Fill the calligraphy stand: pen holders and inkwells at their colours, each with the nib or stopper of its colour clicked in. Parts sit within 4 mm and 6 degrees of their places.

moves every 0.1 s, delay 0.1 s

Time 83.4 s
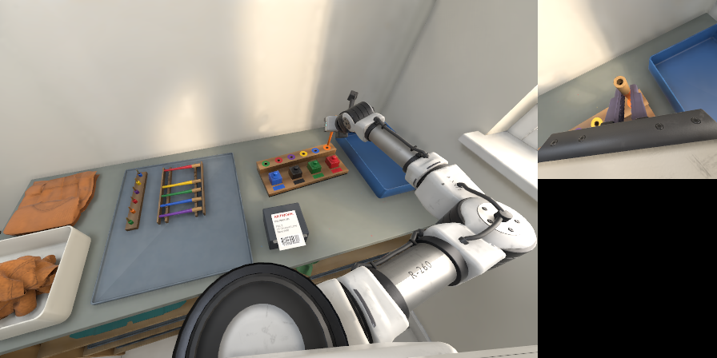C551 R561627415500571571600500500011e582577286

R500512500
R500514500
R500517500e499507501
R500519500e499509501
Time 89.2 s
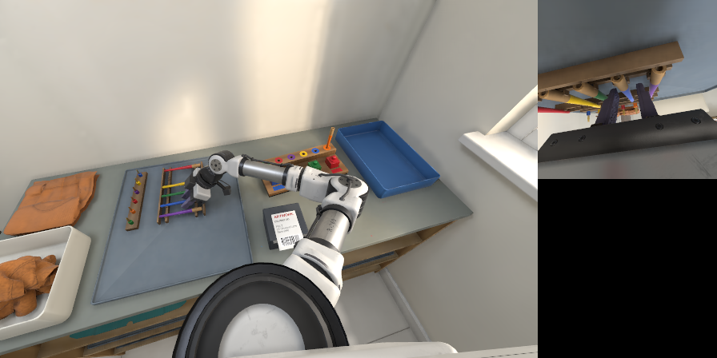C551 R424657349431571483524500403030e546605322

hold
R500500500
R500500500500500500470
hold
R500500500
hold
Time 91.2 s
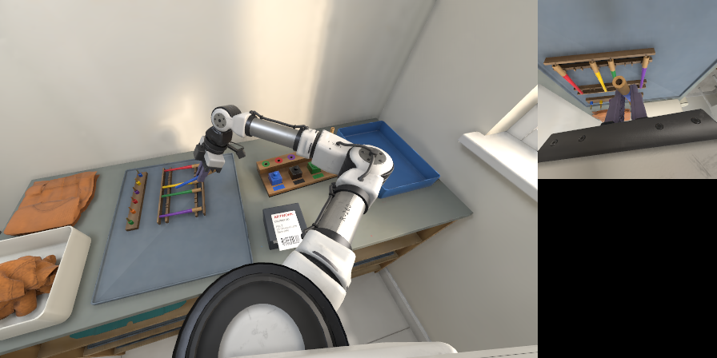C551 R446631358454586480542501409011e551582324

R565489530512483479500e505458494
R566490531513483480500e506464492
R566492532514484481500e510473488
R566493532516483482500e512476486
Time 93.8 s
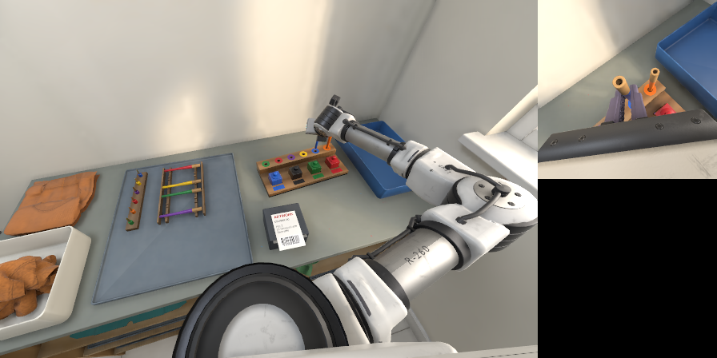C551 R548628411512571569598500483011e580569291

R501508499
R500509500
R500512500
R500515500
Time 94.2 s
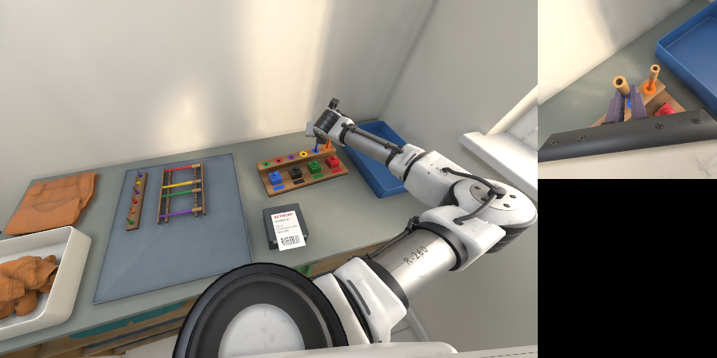C551 R549631411513571569598499483011e580571291

R500518500e500509501
R500519500e499510503
R500517500e501509502
R500514500e501510501
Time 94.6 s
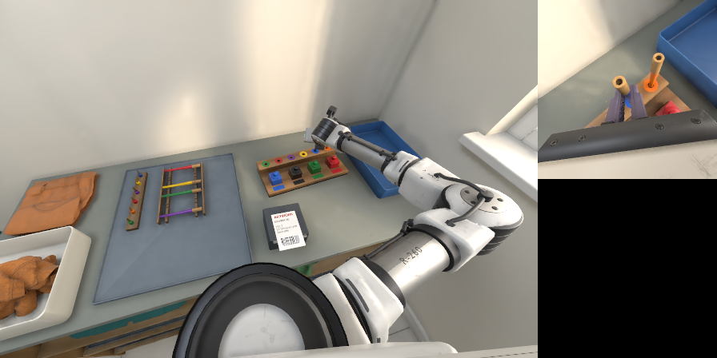C551 R549638411513571569598499483011e580575292

R501509500e500506500
R501504500e500502500
hold
R500501500
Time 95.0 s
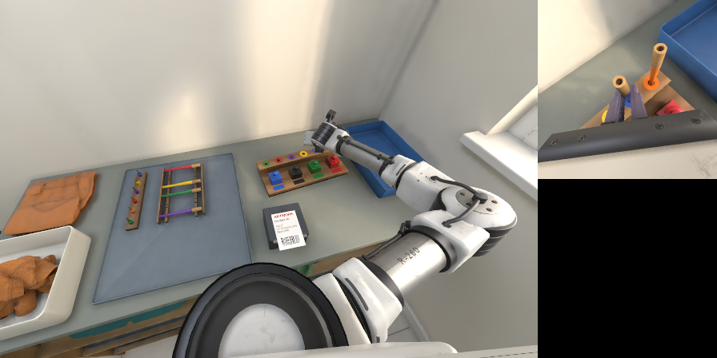C551 R549640411513571570598499483011e580576292

hold
hold
R500501500500500500519
hold
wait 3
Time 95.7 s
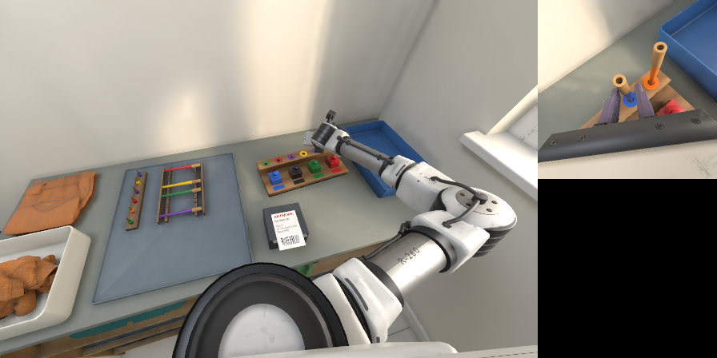C551 R549641411513571570598499483030e580577292

hold
R499496497
R498490491
R496477488500501500500
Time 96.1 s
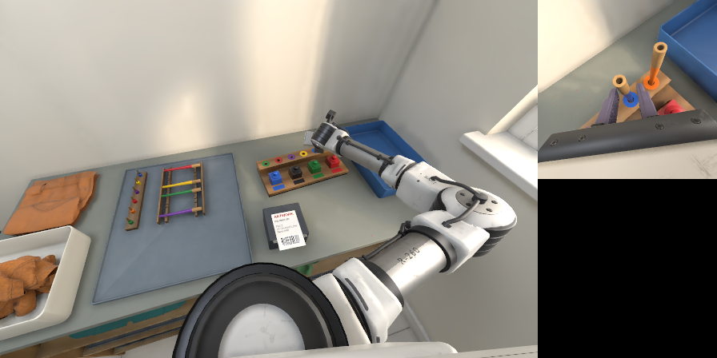C551 R549640411513571570598499483030e580576291

R495462489499501501500e502471492
R484455490494504502500
R468458488488509503500
R450472484483513505500e477468532
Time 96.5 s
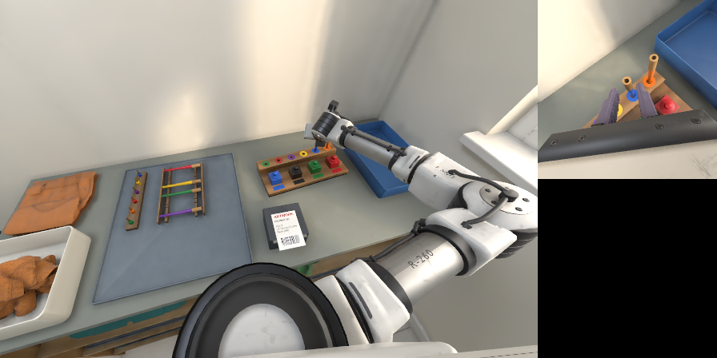C551 R546627406514573567598500480030e580567289

R440487481479516507500e470475541
R436499479477517508500e465486546
R434504478477517510500e464495545
R433507478478518511500e464503542
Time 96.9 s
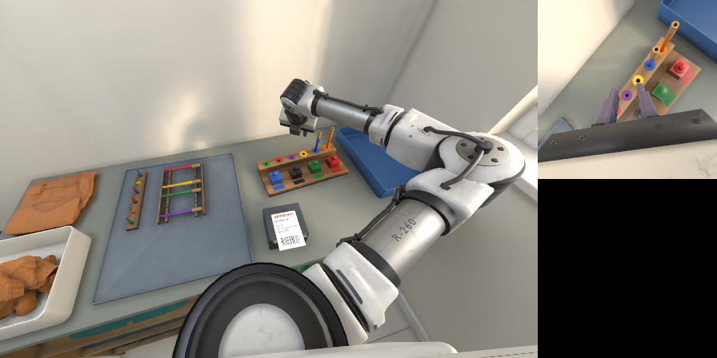C551 R521620398518591539591500458030e566557308

R432506478479518513500e465508538
R431507478480517514500e466514535
R431507479481517515500e468515530
R431508480482517516500e472519525
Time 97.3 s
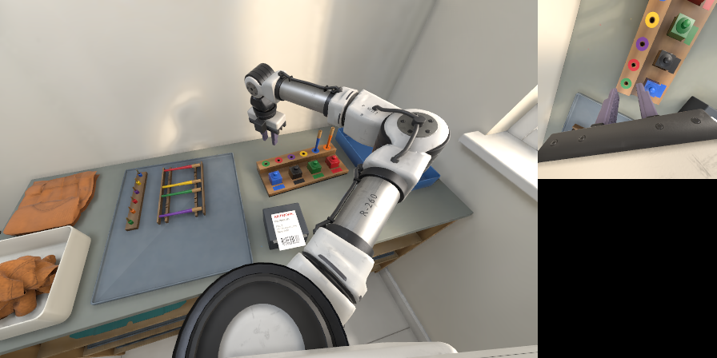C551 R498622390509599512580500440030e556559319

R431509480483517518500e476524521
R431510480484517519500e480528517
R431511481485517519500e483529513
R431512482487517520500e483532512
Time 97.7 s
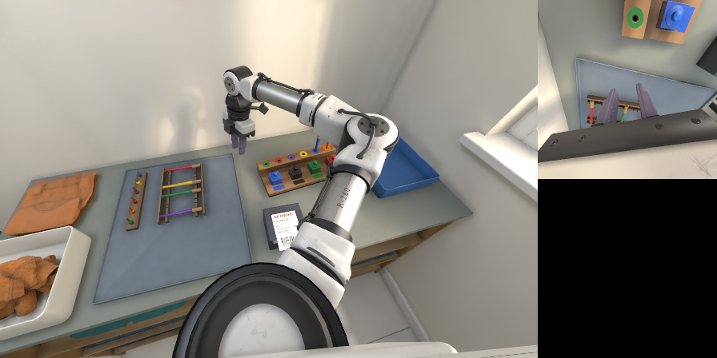C551 R466627381482597486561500421030e543571329

R432513484488517520500e486536508
R433516484490517521500e489539505
R434519485491516521500e490541502
R440525487493515520500e492543499
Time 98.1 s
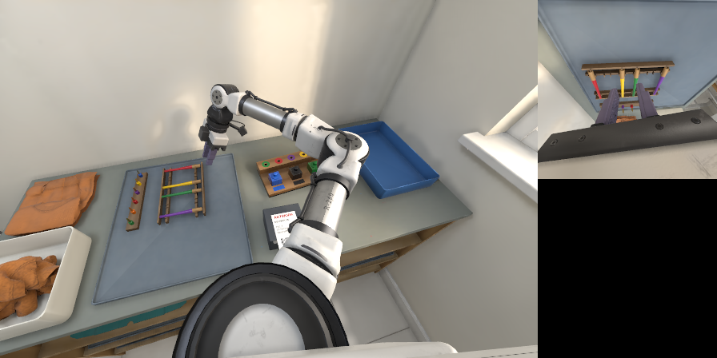C551 R443631375456587479543500410030e539582331

R449528490495513518500e493543496
R464529493497509513500e495535495
R479525496499505508500
R491518499
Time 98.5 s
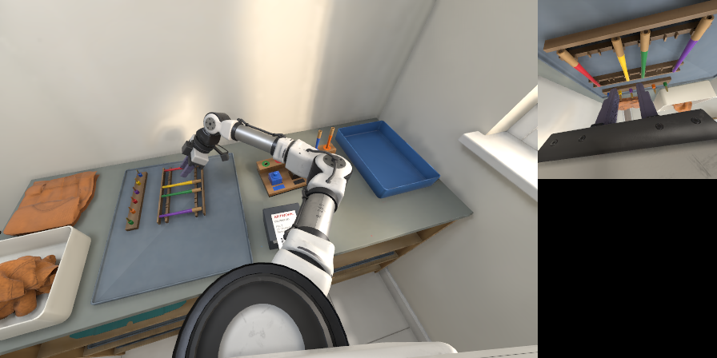C551 R422641370434573481527499404030e535597331

R498512500
R500507500
hold
hold
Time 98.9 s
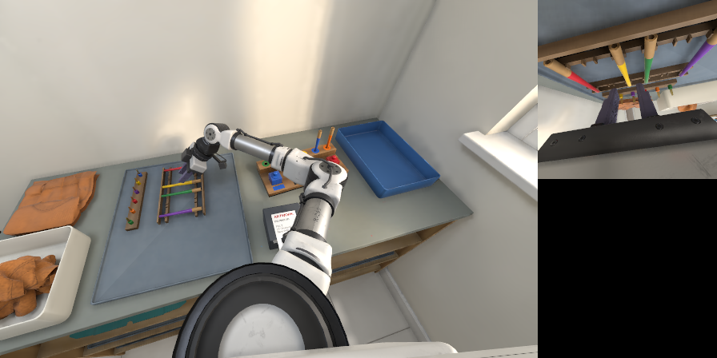C551 R420647370432571482525500403030e535602330

hold
R500508500500501500500
R500516500
R500523500
R501523500
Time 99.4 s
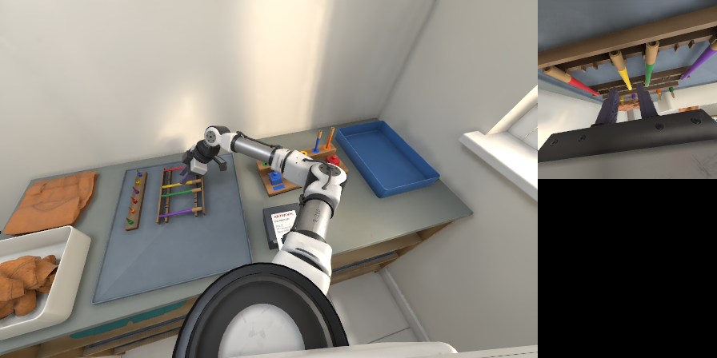C551 R420651370432571483524500403030e534605329

R501518500
R500511500e499503499
R500505500e500499500
hold
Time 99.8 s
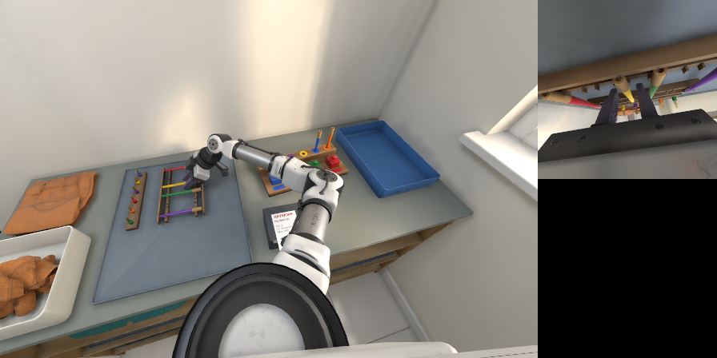C551 R420657370431571483524500403030e534607328

hold
R500500500500500500470
hold
hold
hold
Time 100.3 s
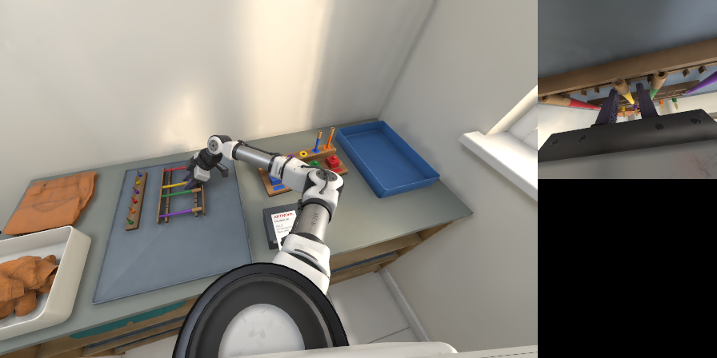C551 R420658370432571483524500403016e534607329

hold
hold
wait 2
R500490500
R501478501
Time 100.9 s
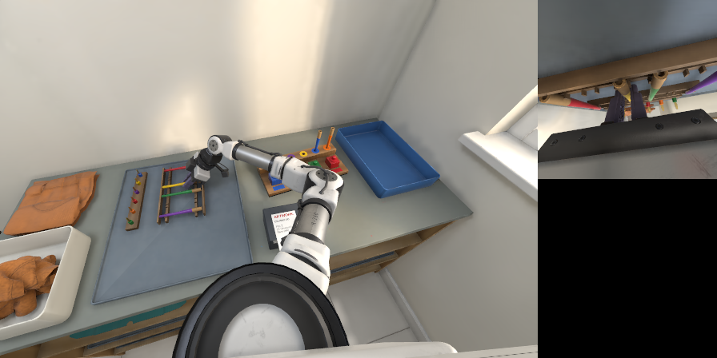C551 R420658370432571483524500403011e534607329

R508461502501499498500
R517451504501498494500e509463507
R533450508503495488500e511451507
R547455512505493482500e512446504
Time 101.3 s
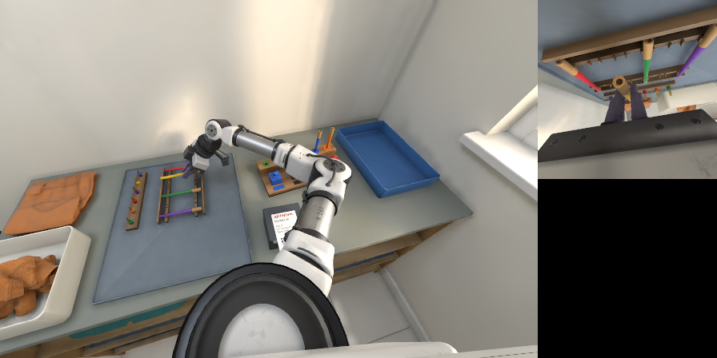C551 R424642371436575483526500403011e536599330

R560466516507491478500e512448500
R566475518508490476500
R571483520509489475500e508454496
R573486521511489474500e509457493
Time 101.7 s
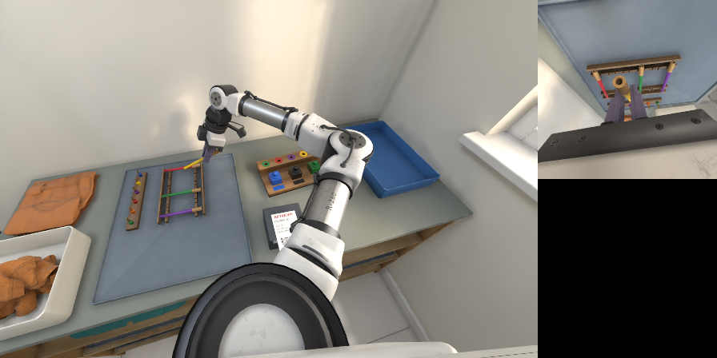C551 R448629377462591485538501407011e541579331

R575488522513489474500e511461490
R575491522513489474500e511464488
R575493523514489474500
R575493524515489475500
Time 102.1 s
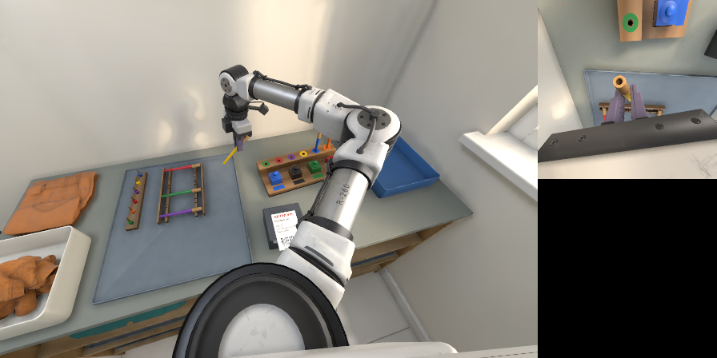C551 R477624386497600499552501414011e545563327

R575494524516489476500e518476481
R575494524517489477500e519477479
R574494525518489477500e520479477
R572495524519489478500
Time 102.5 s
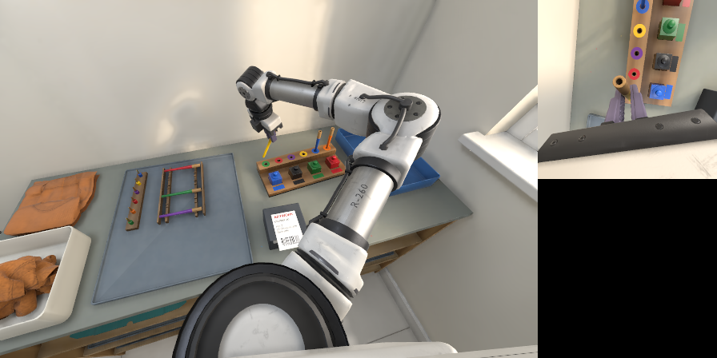C551 R510622397530592526566500425011e554551317

R567499523519490480500e526504477
R560505520517491483500e526513479
R543512515513493488500
R526516509508495492500
